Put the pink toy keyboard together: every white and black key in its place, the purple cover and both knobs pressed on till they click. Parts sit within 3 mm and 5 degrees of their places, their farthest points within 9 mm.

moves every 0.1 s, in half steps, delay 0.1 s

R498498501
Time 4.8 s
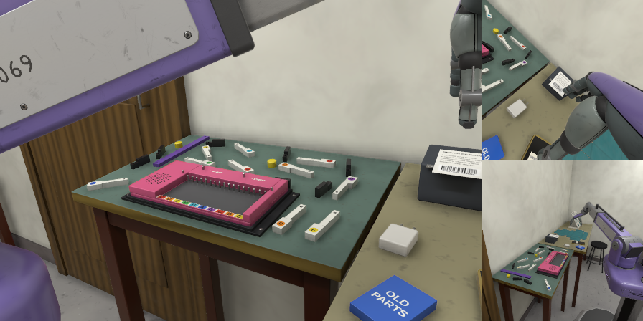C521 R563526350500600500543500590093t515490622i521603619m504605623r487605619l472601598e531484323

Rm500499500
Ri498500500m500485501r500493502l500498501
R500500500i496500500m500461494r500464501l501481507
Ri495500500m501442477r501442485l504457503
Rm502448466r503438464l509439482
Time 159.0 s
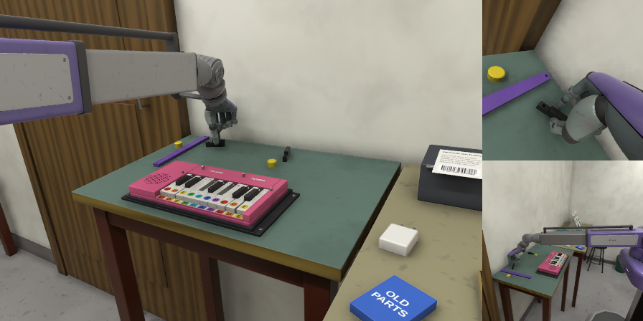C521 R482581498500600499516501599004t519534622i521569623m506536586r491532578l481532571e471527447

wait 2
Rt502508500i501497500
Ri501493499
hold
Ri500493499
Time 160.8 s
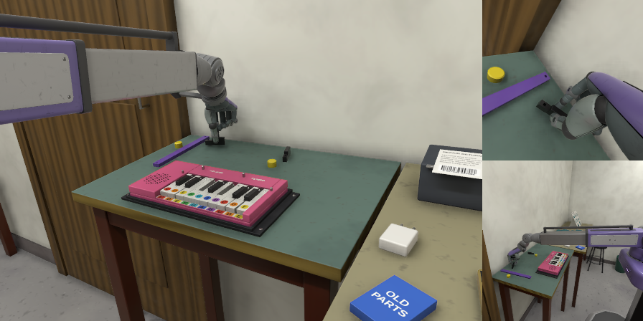C521 R482579498500600499516501599000t521540622i522562622m506536586r491532578l481532571e471525447

R496440438497542499500t501505498
R496456415496560500500
R494476397496572500500t502507497
R496490393496578500500
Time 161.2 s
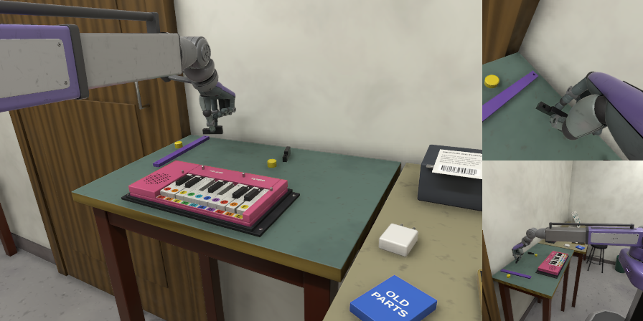C521 R481569487499600498541502591000t520539622i522561622m506536586r491532578l481532571e464516438

R496498389496580500500
R497498391497580502500
R496498389495580503500
R496498389495580503500
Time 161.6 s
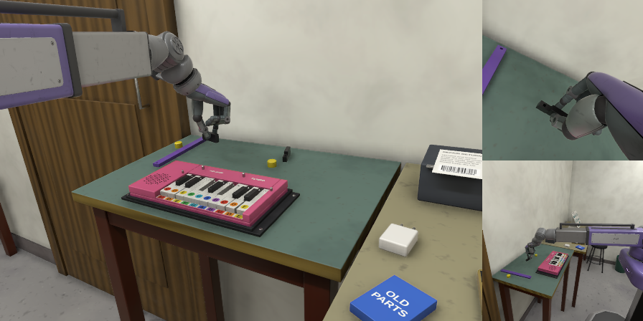C521 R480568466497600497582504556000t521541622i522562622m506536586r491532578l481532571e452514424

R496500389495580503500
R496500389496580505500
R496500389496578505500
R496500389496578505500
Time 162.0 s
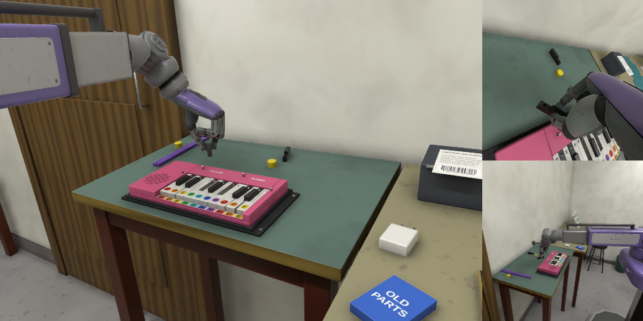C521 R480568444492600499600508504000t521541622i522562622m507536586r491532578l481532571e447513415

R498506397498574504500
R499514408498566504500
R497518436498546504500
R498516463498526504500
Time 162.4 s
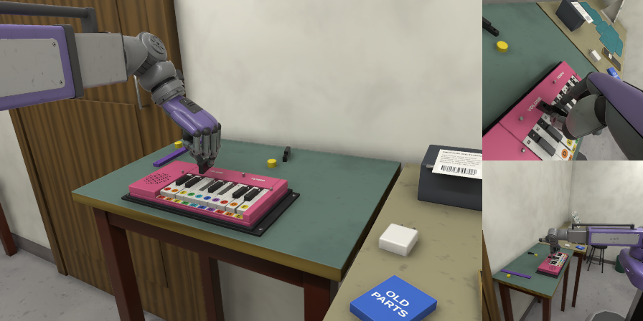C521 R479569423490599504589511455000t521541622i522562622m506536586r491532578l481532571e448514407

R499510484
hold
hold
hold
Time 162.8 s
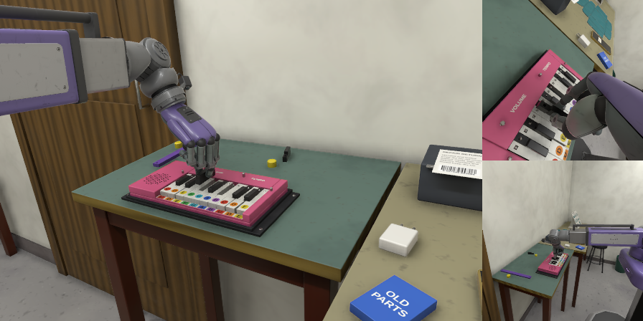C521 R479571419489599504583511445000t521541622i522562622m506536586r491532578l481532571e449515405

hold
R505502497494504499500
R508506497488508496500
R506508498489506498500
R504508500
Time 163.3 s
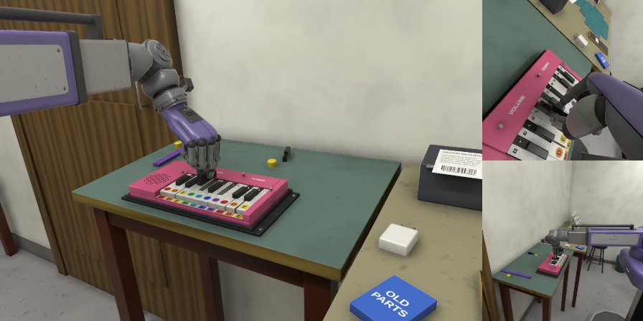C521 R479572418490600500582508443000t521541622i522562622m506536586r491532578l481532571e450517408

R503506498
R501504497
R501502497
hold
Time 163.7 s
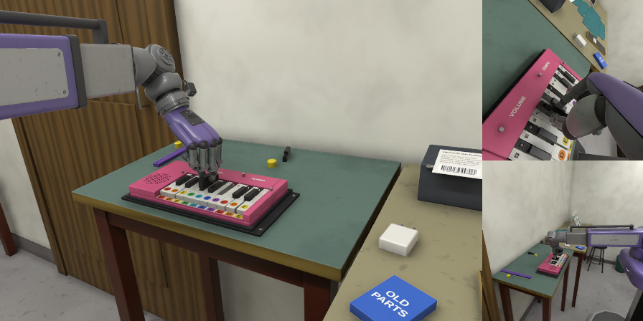C521 R480573418490600498581507442000t521541622i522562622m507536586r491532578l481532571e450518409

R502500499
hold
hold
hold
Rt503491501i500503500
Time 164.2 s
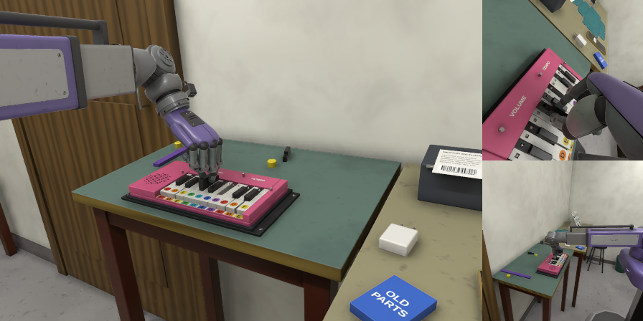C521 R480574418490600498581507442000t521541622i522562622m506536586r491532578l481532571e450518409

Rt505491501i499503500
Rt506491501
Rt500493501i499503501
Rt496498500i499498500
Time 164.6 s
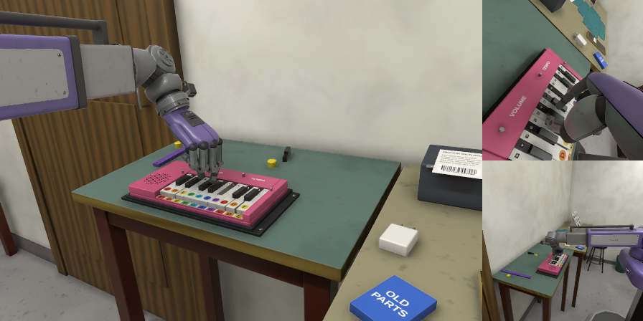C521 R480574418490600498581507442004t526532623i522565622m507536586r491532578l481532571e450518409

Rt495501500
Ri500497500
Rt498502500i500498500
hold
